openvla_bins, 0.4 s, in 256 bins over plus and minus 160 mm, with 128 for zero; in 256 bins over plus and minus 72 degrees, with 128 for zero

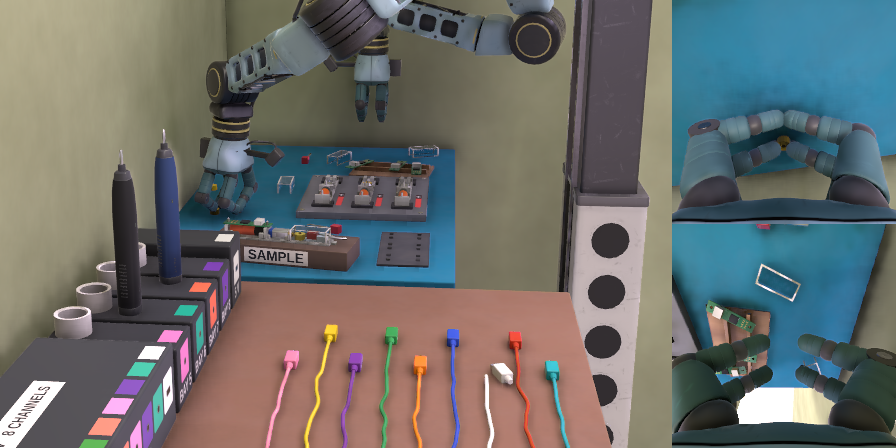R 68 -190 2120, 0 96 29, 10 -29 95, 23, tips 19 -20 109, 19 20 109, -19 19 109, -19 -19 109. L -178 -13 1811, -8 94 32, -34 27 -90, 0, tips 19 6 108, 19 -7 109, -19 -11 110, -19 10 110. Base. Camera 526, 0 -95 -30

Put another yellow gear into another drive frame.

128 128 128 128 128 128 54 128 128 128 128 128 128 128 128 128 128 128 128 141 129 127 128 128 128 0 128 128 128 128 128 128 128 128 128 128 128 128 128 128 128
